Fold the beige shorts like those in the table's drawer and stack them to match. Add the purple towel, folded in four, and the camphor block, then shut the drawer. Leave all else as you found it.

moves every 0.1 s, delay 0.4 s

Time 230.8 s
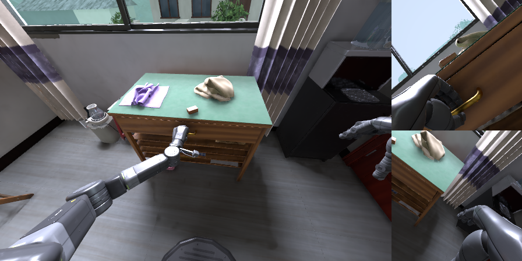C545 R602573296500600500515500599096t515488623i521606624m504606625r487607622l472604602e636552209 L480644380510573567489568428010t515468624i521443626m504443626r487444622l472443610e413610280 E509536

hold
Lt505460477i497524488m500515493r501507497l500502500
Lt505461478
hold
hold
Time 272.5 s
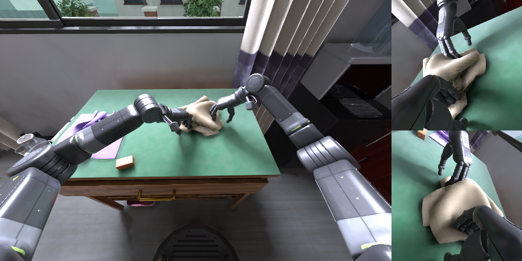C549 R530613363499600501403499525048t515515624i521578626m504579625r487580622l473582609e587580292 L485615348506600505431508428034t515478624i521429625m504429625r487428621l473426609e401582285 E500539

Rt500503500i500494500m500495500r500495500l500496500 Lt500496500i500506500m500505500r500505500l500505500
Rt500504500i500494500m500495500r500495500l500496500 Lt500496500i500506500m500505500r500505500l500505500
Ri500494500m500495500r500495500l500496500 Lt500496500i500506500m500505500r500505500l500506500
Rt500504500i500494500m500495500r500495500l500495500 Lt500496500i500506500m500506500r500505500l500506500
Rt500504500i500494499m500495500r500495500l500495500 Lt500496500i500507500m500506500r500505500l500506500
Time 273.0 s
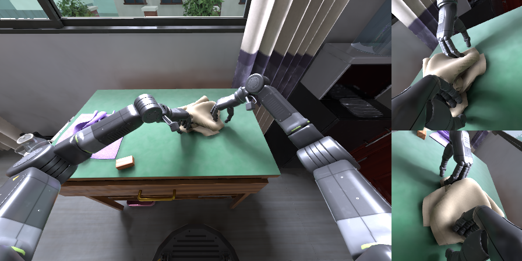C549 R530614363500600500403499525032t515522624i521569626m504570625r487571622l473575609e587580292 L485615348506600505431508428019t515471624i521437626m504437625r487436621l473433609e401582284 E500539

Rt500504500i500493499m500495500r500495500l500495500 Lt500495500i500507499m500506500r500505500l500506500
Rt500504500i500494500m500495500r500495500l500495500 L501500499t500495500i500508498m500506499r500505500l500506500
Rt500504500m500495500r500495500l500495500 L501501499t500495500m500507499r500505500l500506500
Rt499505500i500495500m500495500r500495500l500494500 L500502499t500494500m500506499r500505500l500506500
R500500500t499505500i500494499m500495500r500495500l500494500 Lt500493500r500505500
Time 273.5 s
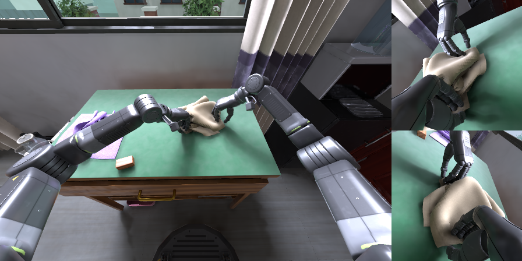C549 R530614362500600500403500525019t515527624i521560626m504562625r487564622l473568609e587581292 L485615347506600505431508428005t515465624i521445626m504444626r487444622l473442610e401582284 E500539

R500501500t500505500i500494499m500495500r500495500l500494500 Lt500492499
R500502499t500505500i500494499m500495500r500495500l500494500 L500502499i499500500
Rt500505500m500494500r500494500l500494500 Lt502480491i498509496m501506497
R500501499t500506500m500494500r500494500l500494500 Lt505465481i498518491m502511494
Rt500507499l500495500 Lt507456471i497525487m502514492
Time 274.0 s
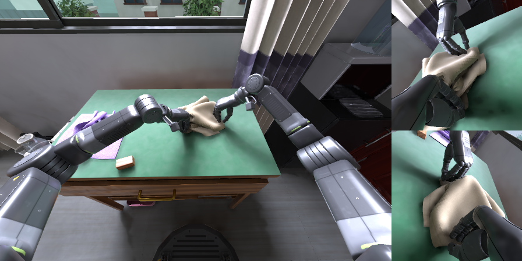C549 R530614363500600500403500525006t515533624i521553626m504555625r487556622l472559609e587581292 L485615348506600505431508428000t515461626i522451625m503451626r487451622l473451610e401582284 E500539

R500501499t500508499 L499502500t509460474
R500501499t500508499 Lt509463475
R500501499 L499502499
Rt501507499i500499500m500499499 Lt508463476
Rt503519492i499490496m501495497 L500502499
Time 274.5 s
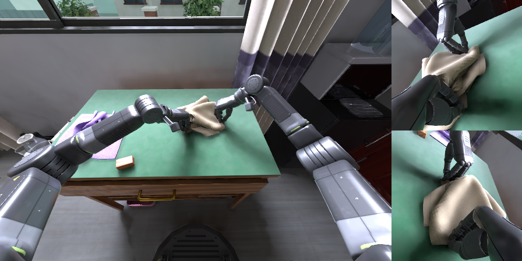C549 R530615363500600500403500525000t515538625i521548625m504548626r487548622l472550610e587581292 L485616347506600505431508428000t512452622i521450625m502454625r487453622l473451610e401582284 E500539

R500502499t505535481i498481491m501490494
Rt508545470i497475486m502487492 Li496524487
Rt507542472 Lt508463475
hold
Rt508539474 L500502499500500500500
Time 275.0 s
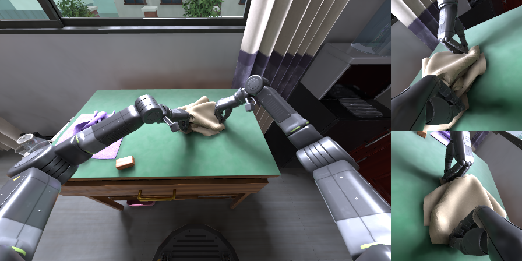C549 R530615363500600500403500525000t514543625i521549625m504547625r487547622l472549610e587581292 L485616348506600506431508428000t514450622i522452625m503453625r487453622l473451610e401582284 E500539

R500502499
hold
hold
R500502499
hold
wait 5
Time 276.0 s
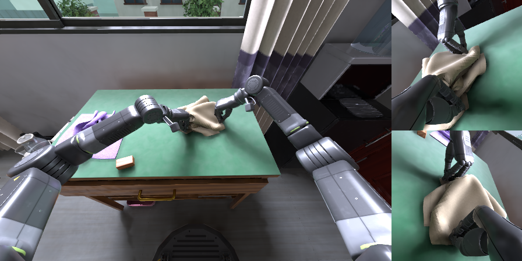C549 R530615363500600500403500525000t513547623i521548625m504546625r487547622l472549610e587581292 L485616348506600506431508428000t513450622i522451625m503453625r487453622l473451610e401582285 E500539

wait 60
R500498499 L500500499
R500495499t506527484i498486493m501497497r499508502l498507502 L500498499t506474484i497515493m501505496r500495501l498495501
R500490499t502494500i500514503m499520503r498525503l497520503 L500495499t503503498i499495499m500490500r499482502l497482502
R500486499t502465502i502534501m500539502r499536501l499535501 L500493499t502528502i501475502m499476501r499474501l498474501
R500484499t501460503i501535501r499533499l501529499 L500491499t502530503i499476501m500471502r500475499l501476499
R500485499500499500500t500464501i499522498m501522498r502519497l502519497 L500492499t501530503i500483500m501478501r502484498l502486498
R499487499i498513498m501515497r502510498l503510497 L499493499501500499500i498490499m502486499r502490498l502493498
R498488500500498500500i498508498m501508499l502507498 L499494499m502492498r501496499
R497489500500497500500i499505499m500504500 L498494499502500499500r500499500
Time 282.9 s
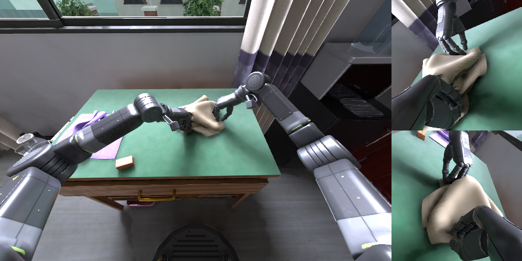C549 R530612362500600500403500525025t515531625i522569628m503572627r486575624l469576612e587580292 L485614347506600505431508428008t515462623i522438626m503439625r486433623l470431611e401581284 E500539

R496488501500496500500 L498494500502500498500l500499500
R494488501500496500500 L496495501502500498500m500499500
R493489502500496500500m500499500l500501500 L495496501502500498500m499500501
R491490503500496500500 L495496501502500498500m499501501
R490490503500496500500 L494496501502500498500m499502501
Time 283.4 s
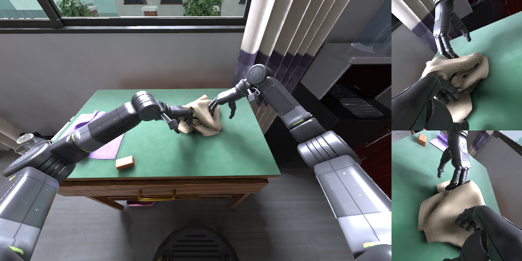C549 R529606363500600500402500521070t515505624i521590625m504590625r488590622l472591609e586577293 L485611348507599507431510428047t515483624i521423626m505419624r488421621l473421609e400581284 E500539

R488490503500496500500 L493496502503500498500m500503500
R488491504500497500500 L493496502503500498500m500503500
R489493504500497500500 L493497502502500498500
R490493503500497500500 L494497502
R492495502 L495499502501500499500
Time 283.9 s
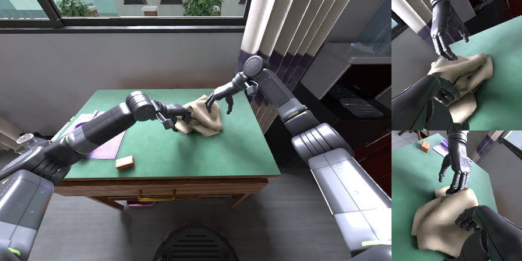C549 R525601364500600500401500514070t515504624i520589625m504589625r488590622l473591609e581573297 L482609349511599511431515429047t515484624i521423626m504420625r488422621l472420609e398581282 E500539

R494496501500499500500 L497499501
hold
hold
hold
hold
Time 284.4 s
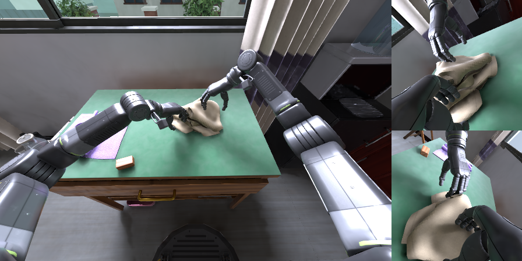C549 R520598366500600499401500510070t515504624i520589625m504589625r488590622l473591609e575569299 L479609350513598514432519429046t515484624i521423626m504423625r488422621l472420609e395581280 E500539

hold
hold
R501500499
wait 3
R500503499 L501501499
R500508499 L501503500
R500514499 L502506501
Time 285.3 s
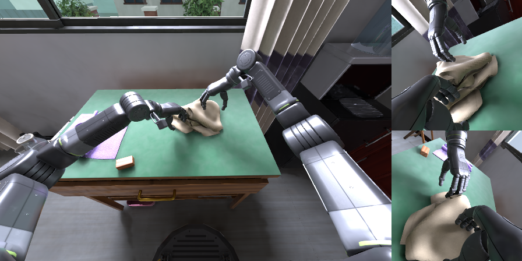C549 R520598367500600499400500510070t515504624i520589625m504589625r488590622l473591609e574569300 L479609350513598514432519429046t515484624i521423626m504423625r488422621l472420609e395581280 E500539

R500516499 L503507502
R500518499 L503508501501500500500
R500518499 L503508501
R500516499501500500500 L502507501
R500514498 L502506501
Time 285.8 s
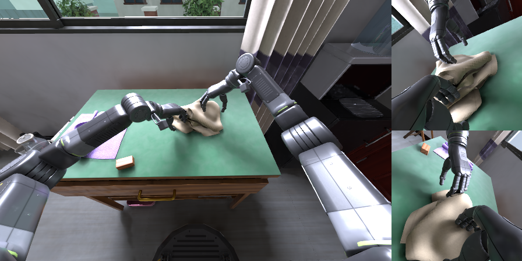C549 R520602367500600499400500510070t515504624i520589625m504589625r488590622l473591609e574570299 L480610351514598514432519429046t515484624i521423626m504423625r488422621l472420609e396582280 E500539

R501511498i501500500 L502504501
R501508499 L502503501
R501505499
hold
hold
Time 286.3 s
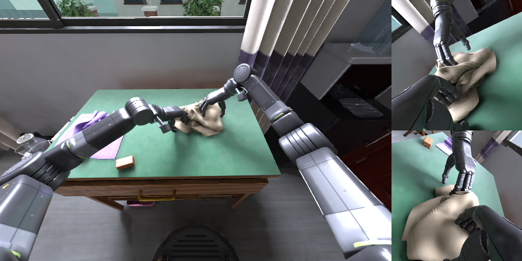C549 R519610367500600500400500510070t515504624i520589625m504589625r488590622l473591609e574575298 L481614352514598515432520430046t515484624i521423626m504423625r488422621l472420609e397584280 E500539

Li501500499
Ri500500501
hold
Lt500498500
Ri500499500 Lm499500501
R501502499
L501502499
Rr499499499
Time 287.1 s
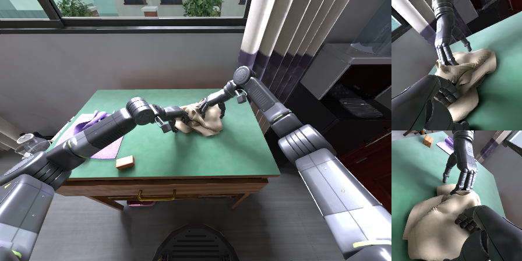C549 R520611367499600501400499510070t515504624i521590626m504589625r488590622l473591609e574576298 L481615352513598514432520430047t515485624i522423625m504423625r488422621l472420609e397584281 E500539

Li499500501m500499500
R501502499
Lm501499500
R500502499r500500501 Lt500498501
R500502499i500500499
Rr500500501 Lm500500499
R501502499m500501500 Lt500498500i501500499
R501502499i501500500m500501501
L500502500i500499500m500499500
R501502499
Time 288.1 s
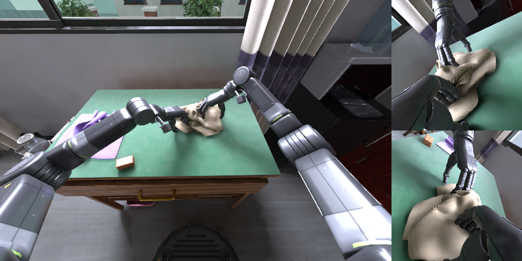C549 R519612367499600501400499510070t515504624i521589626m504589625r487590621l473591609e574576298 L481615352513598514432520430046t515484625i521423626m504423626r488422621l472420609e397584281 E500539

hold
Ri500499501r500501501 Lt500498499
hold
R501502499
R502503499500500503500 L500501499500500499500m500499501
R502505499500500507500m501501499
R503506499500500510500 Lt501500500m500500501
R502506498500500509500r500500499 L501501500
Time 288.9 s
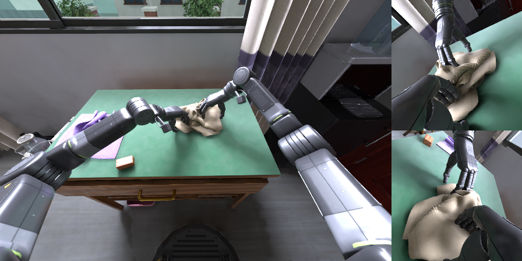C549 R519612367499600501400499510070t515504624i521589626m504590626r488590622l473591609e574576298 L481615352513598514432520430045t515483624i521423625m504423625r488422621l472420609e397584281 E500539

R502504499500500506500 Lt501501500
R501503499
Rm499500500 Lt501501501
Rt500503500i500499499m499497500r500497500l500498500
Rt501507501i500499500m499498501r500495500l500496500 Lm500500499
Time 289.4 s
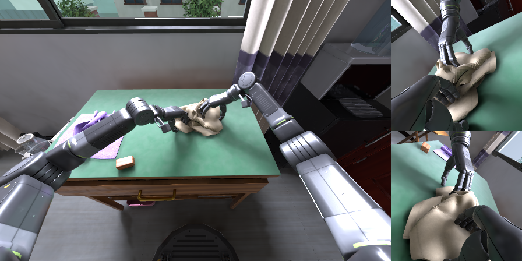C549 R520614367486599502401486510070t515504624i521589626m505590625r488590622l473591609e576580296 L481615352514598514432520430045t515483624i521423626m504423626r488422621l472420609e397584280 E500539

Rt501519499i500492500m500495500r500494500
Rt502528497i499486500m500492500r500495501l499499499
R501501499t502528495i499484499m500491499r500495501l499499499 Lt500502500m500499500
Rt501520495i500485498m500489499r500491500l499495498 Li500500499
R501501499t500508498r500491500l499496499
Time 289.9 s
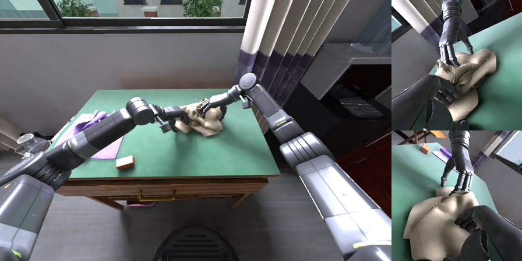C549 R520614367484599502402484509065t515508625i521589625m504588625r488587621l473585610e576581296 L481615353514598514432520430045t515483625i521423626m504423625r488422621l472420609e397584280 E500539

Rt499498501i500495500m500496500r499494500l500493499
R501502499t499486503i500502501m500502501r499500500l499503499 Li500500501
Rt499480503i500506501m500505501r500504500l500505499 Li500500501m500500501
Rt499481502m500505501r500504500l500506499 Lt500502500
Ri500505500m500504501r500503500
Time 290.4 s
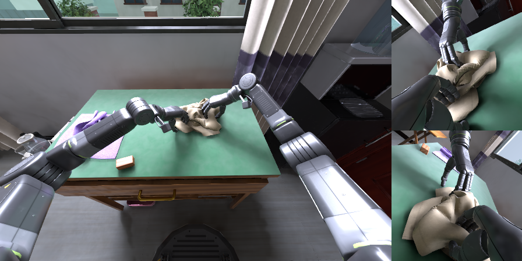C549 R519614367484599502402484509024t516535621i521574624m504575624r488577622l473578610e576581296 L481615352514598514432520430045t515483624i521423625m504423625r488422621l472420609e397584280 E500539

Rt500495500
Rt500499500m500502500 Lt500502501
Rt500504500i500498500m500498500r500498500l500498500 Lt500499501i500502500m500502500r499502500l500503500
Rt500506500m500499500r500494500l500495500 Lt500496499i500503499m500502499r500507500l500507500
Rt501515498i500493499m500496499 Lt501488498i500507499m500504499r500508500l500507500
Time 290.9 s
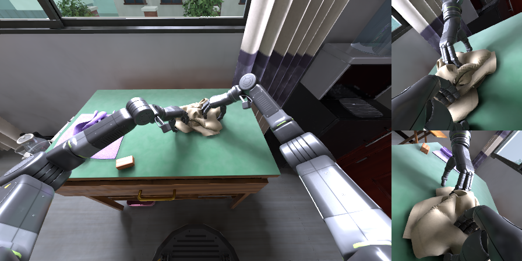C549 R520614367485599502402485509052t515513624i521580625m504580625r488581622l473582609e576581296 L481615352514598514432520430045t515483624i521423626m504423626r488422621l472420609e397584280 E500539

Rt500502500i500499500m500499500r500497500l500498500 Lt500498500i500501500m500501500r500501500l500499500
Rt500508499i500494500m500497500r500495500l500496500 Ll500497500
Rt500510498i500492499m500495499r500494500l500496500 Lt500506501
Rt501512498i500491499 Lt500503500i500501500m500502500r500501500l500502500
Rt501513497i500490498m500494499r500495500l500496500 L500501499t500497500i500502500r500506500l500506500
R501501499t500505499i500494499m500497500r500495500l500496500 Lt500492499i500504499m500503499l500506500
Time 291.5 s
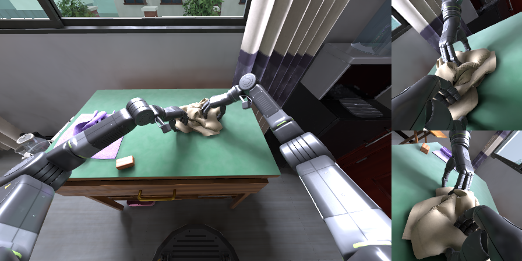C549 R519614367485599501402485509042t515521624i521578625m504578625r488577622l473578609e576581296 L481615352514598514432520430034t515476624i521427625m504426625r488427621l473425609e397584280 E500539

Rt500501500i500496500m500498501r500495500l500496500 Lt501489498i500505499
Rt500499501m500499501r500495500l500497500 Lt501489498i500506499m500503499r500502500l500503500
R502502499 Lt501486496i500508499m500505499r500502500
Rt500504500i500495500m500497500l500498500 L500499499t501486496i500509499m500506499r500503500l500503500
Rt501513496i500490498m500495499r500496500l500498500 L500500499t501483494i500510498m500507499r500503500l500503500
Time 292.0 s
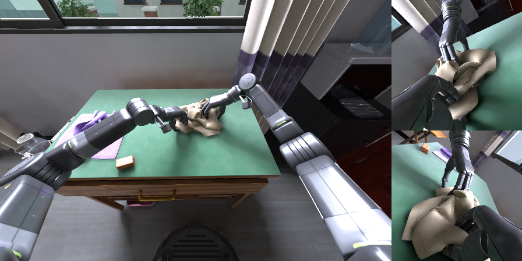C549 R519614367485599502402485509025t516531622i521571624m504571624r488571622l473571609e576581296 L481615352514598514432520430030t515473624i521429625m504428625r488431621l473429609e397584280 E500539

Rt502522492i500485496m500492498l500498500 Lt501486495i500509498m500507499r500504500l500504500
Rt503531486i500480494m500490497r500496499l500497500 Lt501491497i500507498m500506499r500504500l500504500
R501503499t504530485i499479493m500490497r500496499 Lt501490496i499509497m500505499r500504500l500504500
Rt504529485i499477493m501489497l500497500 Lt501491496i499510497m500505499r500504500l500504500
Rt504528485i499476492r500496500 L501500499t501487494i499512496m500506499l500503500
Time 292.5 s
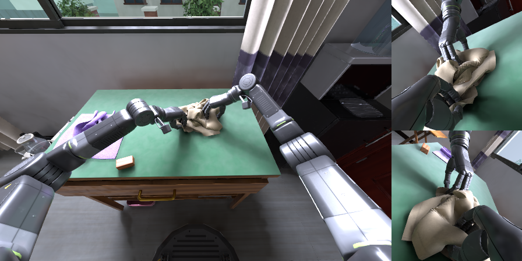C549 R519614367485599502402484509020t516533622i521569625m504568624r488568622l473568609e576581296 L481616352514598514432520430001t517454619i521440623m504436623r488435621l473433609e397585280 E500539

R502504499m501488496r500495500l500498500 Lt503477487i499519493m501509497r500503500l500503500
Rt504529484i499474491m500487496r500494499l500497500 Lt504474484i499521491m501510496
Rt504530483 L500500500t504474484m501510496r500502500l500502500
R502505499r500491497 Lt505474484i501522491m500510496r500502500l500502500
Rt504531483i499473490m501487495l500498500 Lt506474484i503523491m500510496r500502500l500502500
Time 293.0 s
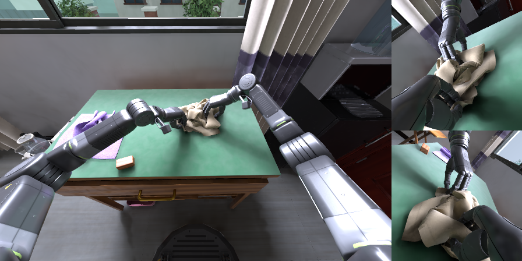C549 R519614367484599502402484509010t516541620i521567625m504566625r488566622l473565609e576581296 L481616352514598514432520430000t516453619i520440624m504439624r488440621l473438609e397585280 E500539

Rt504531482 L501500499m500511496r500502500
Rm501487495 Lt506473483i503524490r500502500l500502500
Rt503532482l500499500 Lt506472483i503524490m501511496r500502500
Lt506472482m501511495
Rm499486495 Li503525489m501512495r500502500l500501500
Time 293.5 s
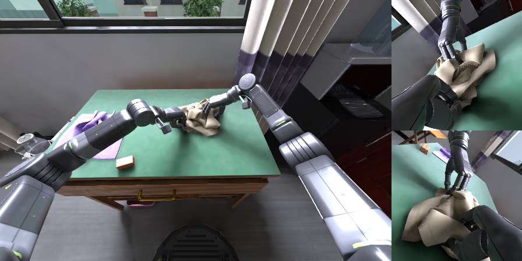C549 R519614367484599502402484509010t517541621i523567626m504564625r487563622l473561609e576581296 L481616352514598514432520430000t515452619i517439625m504440624r488443621l473441609e397585280 E500539

Rt503533481l500499500 L500500500t506471482
R503501498 L500497499l500501500
R503494498i495473489 L499491499
R504483498 L499483499i500526489r500501500
R505472499i498472489r501494498l500499500 L498475499500499501500m501512494l500501500
R505465498501501500500 L496471499r500501500
R506464498501504502500m502488495r501496499 L494469500501499500500t503471481i498527488m501511495r500501500l500501500
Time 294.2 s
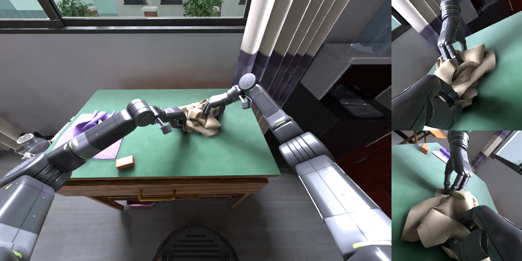C549 R519614367484599502402484509009t518541621i524566626m503563625r487562622l473560609e576581296 L481616352514598514432520430000t516452620i519439625m504441625r488446622l473444609e397585280 E500539

R508466497501506504500t502532481 L492469501502498498500
R511467497501508505500i499472489 L489468502502497498500r500501500
R512468497501508505500m501487495r500496498 L487469503502497498500i497528488l500501500
R514468497501508505500t501533481l500499500 L485468504502497498500
R514469496501508505500m500487494e518494495 L485468504503497498500m501511495
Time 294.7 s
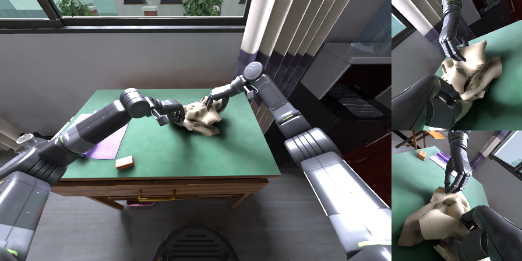C549 R521602367484599502402484511007t520542621i521566626m503562625r488559621l473559609e579577296 L479605352513598515433520429000t518450620i522439626m504444624r488447622l473445609e396580281 E500539

R514469495501509505500t500534480i496472488 L484467505503497498500i496528487r500501500
R514468495501509505500i496471488m500486494l500499500 L485466504503497498500t502471481
R513468495501508505500 L486466503503497498500l500501500e494485499
R512468495501509504500 L489466502502497498500e495485500
R510468495502509503500 L490467502502497498500e497486501
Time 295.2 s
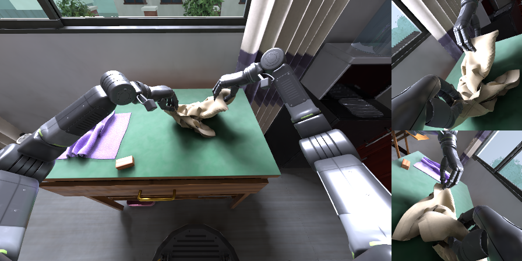C549 R527586366477597506406476524007t521542621i524566626m505562626r488558621l473558609e587575294 L473589354516597519437525426000t519450620i524439626m504445624r488447622l473446609e392574280 E500539

R510468494502510503500 L490467502502497498500
R509469493502510503500i500470488 L490466502503497498500
R509469493502510503500 L491466501503496498500
R508468493502510503500l500499500 L492465501503496498500i496529487
R508470493501509503500t501534480 L493467500503497498500
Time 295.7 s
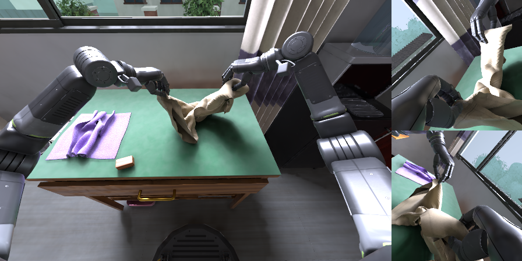C549 R533571364471595512413469537006t521542621i520566626m505561626r488557620l473557609e595572291 L466573356519595524442531425000t519450620i523439626m505445624r487448622l473447609e389567280 E500539

R507474493501508502500 L494471500502498498500
R505479494501506502500 L496477500502498499500t502470481i496529487r500501500
R503483495501505501500m500486493 L497482500
R502489496 L498488499501499500500
R501494497501502500500t501534479 Lt503470480m500511494
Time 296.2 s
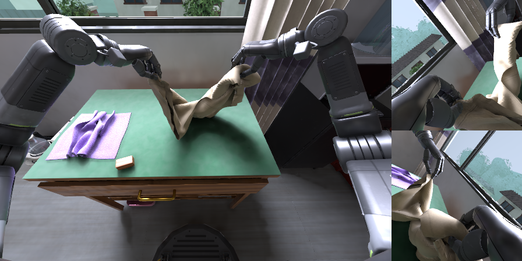C549 R537556361469593520422463550006t520542621i519566626m505561626r488557620l473557609e600568288 L462556358520593530448536423000t519450620i523439627m505445624r487448622l473447609e389561281 E500539

Ri500469487
hold
hold
hold
hold
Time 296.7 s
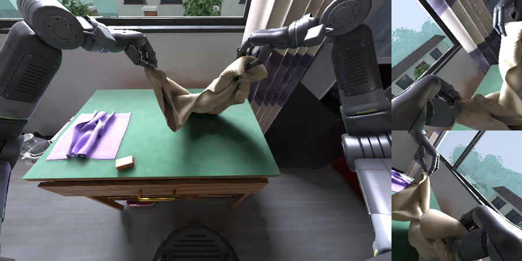C549 R539549360469592523426461555006t520543622i519567626m504561626r488557620l473556609e602565288 L461549358521592532450538423000t518450620i522438627m504445625r487449622l473447609e389558282 E500539

hold
hold
hold
hold
hold
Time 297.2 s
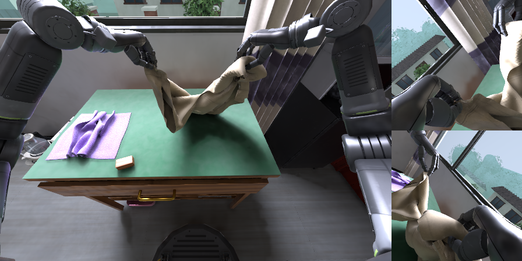C549 R539549360469592524426461555006t521542622i523566627m504561626r488557620l473556609e602565288 L461549358521592532450538423000t518449620i521438627m503445624r487449622l473447609e389558282 E500539

hold
hold
hold
hold
hold
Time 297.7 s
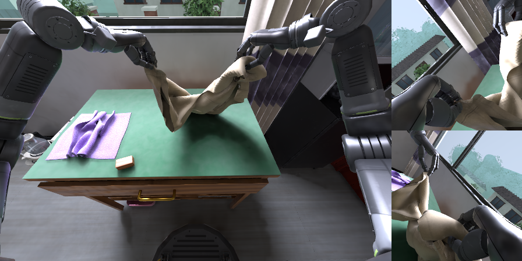C549 R539549360469592524426461555006t521542622i523566627m504561626r488557620l473556609e602565288 L461549358521592532450538423000t518449620i521438627m503445624r487449622l473447609e389558282 E500539

hold
hold
hold
hold
hold
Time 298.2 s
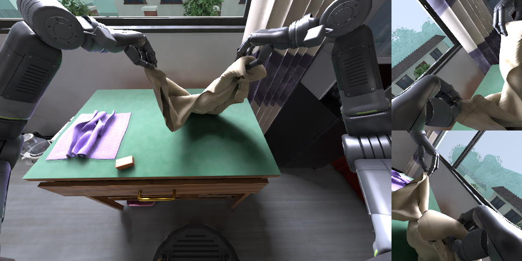C549 R539549360469592524426461555006t521542622i523566627m504561626r488557620l473556609e602565288 L461549358521592532450538423000t518449620i521438627m503445624r487449622l473447609e389558282 E500539

hold
hold
hold
hold
hold
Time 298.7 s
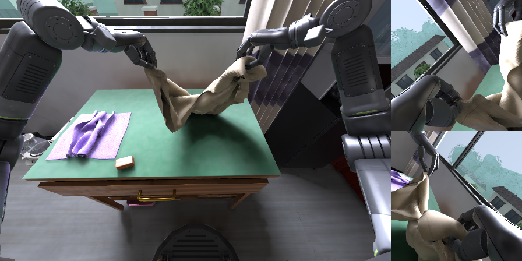C549 R539549360469592524426461555006t521542622i523566627m504561626r488557620l473556609e602565288 L461549358521592532450538423000t518449620i521438627m503445624r487449622l473447609e389558282 E500539

hold
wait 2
R499498499500500500500 L501488499502500498500
R497498499 L503476499505500497500
R494499499 L505463499507500495500
R492499499499500499500 L506457499508500495500
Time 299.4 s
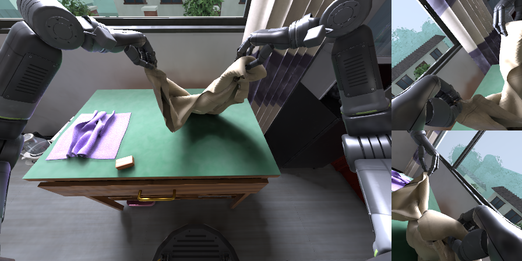C549 R539549360469592524426461555006t521542622i523566627m504561626r488557620l473556609e602565288 L461549358521592532450538423000t518449620i521438627m503445624r487449622l473447609e389558282 E500539

R490500499 L507453499509500494500e506484506
R489499499499500499500 L508453499509500494500
R488501498 L509453498509500494500
R488500498500501499500 L509453497510500494500
R487501499500501499500 L509454496510500494500
